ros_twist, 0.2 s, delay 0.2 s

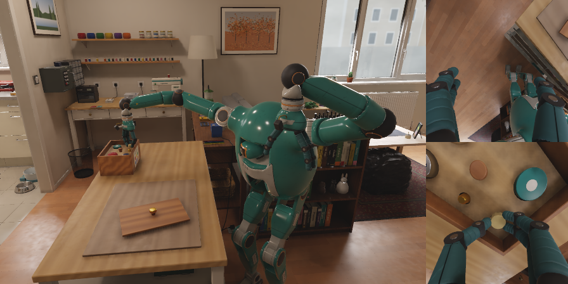R 387 -704 102, 0 0 -100, 6 -100 0, 18, tips 0 -18 145, 12 17 147, -12 17 146. L 425 324 335, 0 0 -100, 0 -100 0, 126, tips 0 75 145, 12 -74 147, -12 -74 147. Base. Camera 1121 704 662, -67 -66 -34, -70 71 -1

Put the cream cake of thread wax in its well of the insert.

right_twist: {linear: {x: 0.000, y: 0.000, z: 0.000}, angular: {x: 0.00, y: 0.00, z: 0.00}}
right_gripper: {position: 0.003}
right_thumb: {thumb_x: 0.000, thumb_y: -0.026, thumb_z: 0.011}
right_index: {index_x: 0.000, index_y: 0.017, index_z: 0.006}
right_middle: {middle_x: 0.000, middle_y: 0.018, middle_z: 0.008}
left_twist: {linear: {x: 0.000, y: 0.000, z: 0.000}, angular: {x: 0.00, y: 0.00, z: 0.00}}
left_gripper: {position: 0.126}
left_thumb: {thumb_x: 0.000, thumb_y: 0.000, thumb_z: 0.000}
left_index: {index_x: 0.000, index_y: 0.000, index_z: 0.000}
left_middle: {middle_x: 0.000, middle_y: 0.000, middle_z: 0.000}
cmd_vel: {linear: {x: 0.000, y: 0.000}, angular: {z: 0.00}}
